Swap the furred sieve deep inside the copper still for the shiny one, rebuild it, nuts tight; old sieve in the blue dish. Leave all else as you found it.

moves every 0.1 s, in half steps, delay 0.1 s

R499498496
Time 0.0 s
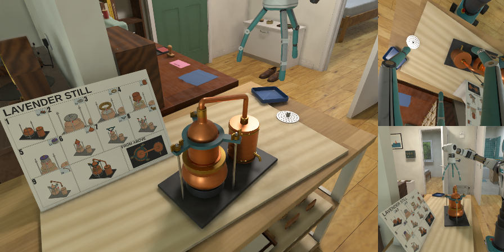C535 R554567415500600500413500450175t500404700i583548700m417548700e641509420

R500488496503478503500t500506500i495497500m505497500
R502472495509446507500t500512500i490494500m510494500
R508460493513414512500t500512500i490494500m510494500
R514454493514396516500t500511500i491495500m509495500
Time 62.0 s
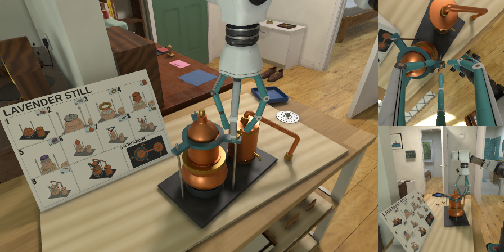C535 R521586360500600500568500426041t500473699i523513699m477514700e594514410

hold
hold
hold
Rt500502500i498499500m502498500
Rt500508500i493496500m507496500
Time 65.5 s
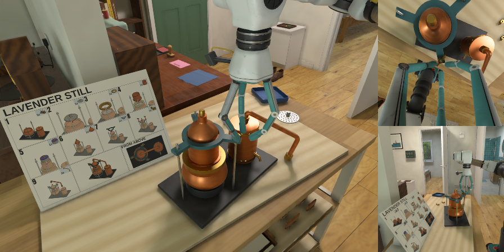C535 R524586356499600500585501553036t500475699i520513699m480512699e594520411

R429500492m496502501
R438498512i502500500
R471498536i503495500m499501500
R503498554i502493500
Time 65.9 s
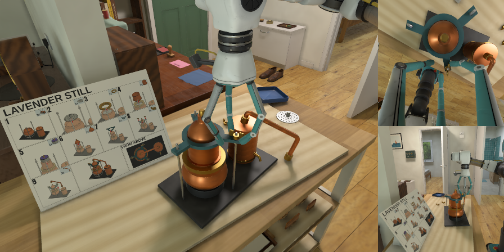C535 R515586359500600500585500553042t500473699i524515699m477514699e587520410

R532498563
R546498543i500499500
R551498507m504505500
R548498467m505505500
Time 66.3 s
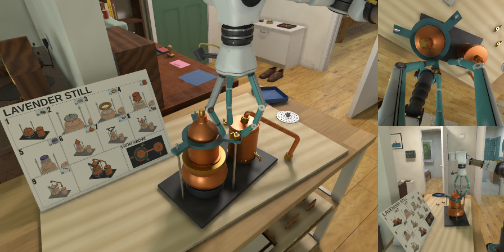C535 R521586366499600499585501553043t500473699i524513700m475513699e597523412

R541498438m502501500
R515498437m501500500e483486494
R482498447
R448498470t500502500
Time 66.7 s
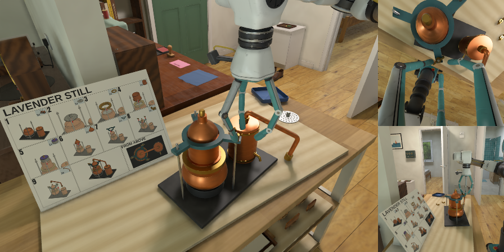C535 R524586356499600500585501553042t500472699i524513700m477514699e594520412

R427498488
R440498511
R469498537i503495500
R503498554i502493500
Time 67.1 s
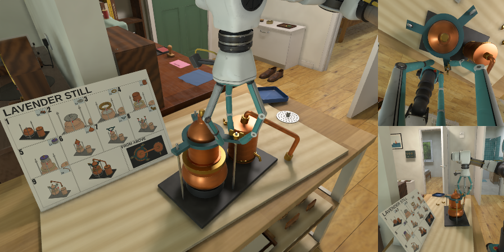C535 R515586358500600500585500553042t500473699i524515700m477514699e587520410

R531498565i500498500
R546498543
R551498507i499501500m503505500
R550498467m505505500
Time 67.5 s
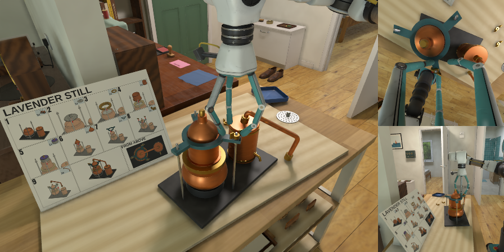C535 R521586366499600499585501553043t500473699i524513700m475513700e597523412

R541498438m502502500e503486497
R515498437m501501500e483486494
R482500447
R448496470
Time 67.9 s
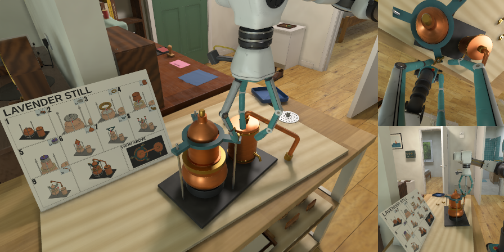C535 R525586357499600500585501553043t500472700i524514700m476514699e594520412

R427498488
R438498512
R468498535
R503498554i502493500
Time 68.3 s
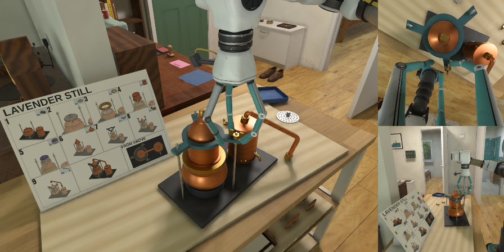C535 R515586358500600500585500553043t500473700i524515700m476514699e587520410

R532498565
R546498543
R551498507m504505500
R548498467i500501500m506505500
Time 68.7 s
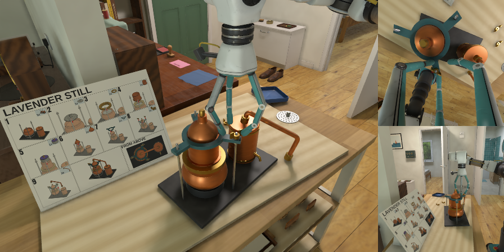C535 R523586365499600499585501553043t500473700i524513700m476514700e597522412

R541496438m502501500e506488498
R515498437
R482498447m499500500
R448498470
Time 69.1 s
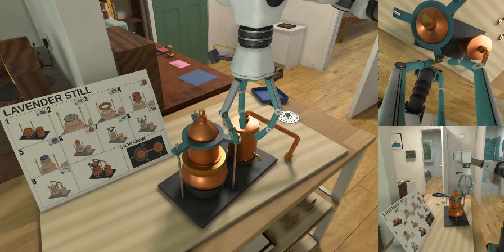C535 R524585356499600500585501553043t500472700i524514700m477514700e594520412

R426498491
R440500511
R470498534i502495500
R503498554i501493499
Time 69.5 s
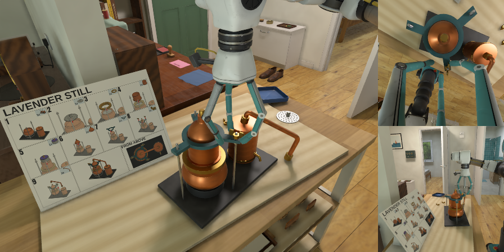C535 R515586358500600500585500553043t500473700i524515700m476514700e587520410

R531498565
R544498544i500499500
R551498505m505504500e553500510
R550498467m506504499
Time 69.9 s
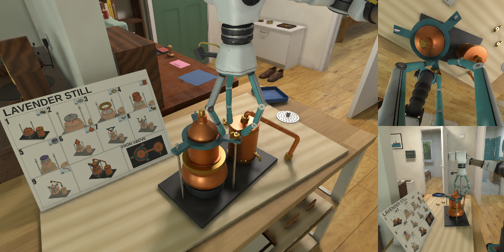C535 R521586366499600499585501553043t500473700i524513699m475513700e597522412

R543496437i500501500m502501500
R515496437
R482498447
R448498470m500499500
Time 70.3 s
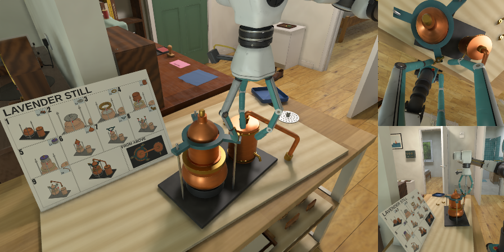C535 R524585356499600500585501553043t500472700i524514699m477514700e594520412

R426500491
R435500498
R457498499i502495500
Ri501493500
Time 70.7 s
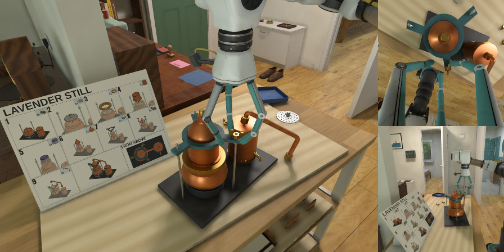C535 R515586356500600500585500553043t500473700i524516699m476514700e585520409

R495496498
Ri500499500
hold
R501498502
R508498523
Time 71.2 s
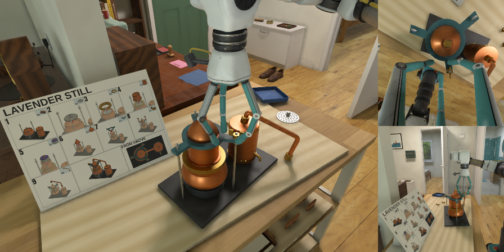C535 R514585356500600500585500553042t500473700i524513699m476514700e585520409

R518498544
R531498561
R540498558e568506516
R547498523m503504500e555504512
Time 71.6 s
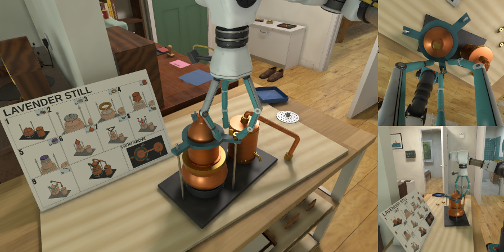C535 R517585363499600499585501553043t500473700i524513699m472507700e593522412

R550498486m504505500e538494505
R545498449m504504499e513498501
R531498433m501501500e492492496
R499498441
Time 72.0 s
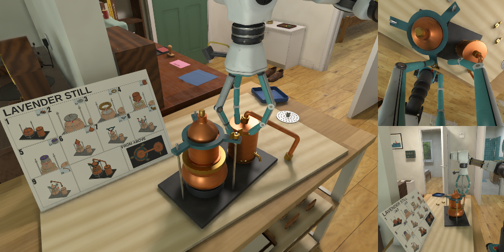C535 R525585362499600500585501552043t500471700i524513699m477514699e597520412

R465498457
R435498481
R427500499
R453498524
